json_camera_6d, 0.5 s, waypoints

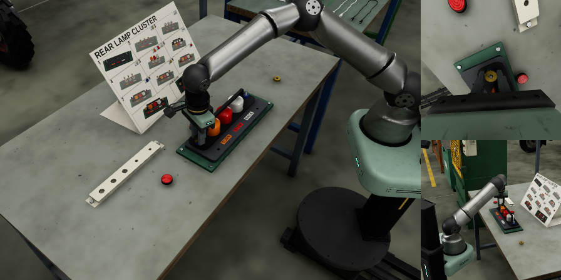R -38 -8 1043, -1 69 72, -57 -60 56, 26. Base. Camera 810, 1 -69 -73
{"arm": {"position": [-0.038, -0.008, 1.043], "rotation": [-0.822, 0.408, -0.397, -0.569, -0.599, 0.563], "gripper": 0.026}, "base": [0.000, 0.000, 0.000]}

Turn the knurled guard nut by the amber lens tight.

{"arm": {"position": [-0.038, -0.008, 1.044], "rotation": [-0.889, -0.338, 0.309, 0.458, -0.642, 0.616], "gripper": 0.017}, "base": [0.000, 0.000, 0.000]}
